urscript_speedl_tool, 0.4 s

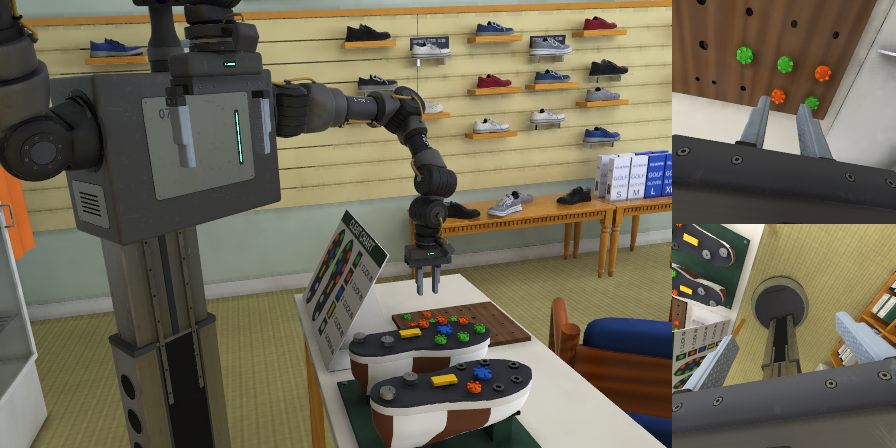R -146 86 662, 0 100 0, -65 0 -76, 110. L 212 545 1226, -1 100 0, -98 -1 -19, 31. Base. Camera 1442, -1 28 96, 100 5 0

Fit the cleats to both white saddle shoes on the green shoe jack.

speedl(in_tool([0.000, 0.000, 0.000, 0.00, 0.00, 0.00]), a=5) # right
rq_move(0) # right
speedl(in_tool([-0.034, -0.008, 0.104, 0.00, 0.00, 0.00]), a=5) # left
rq_move(184) # left
set_base([0.000, 0.000, 0.000])
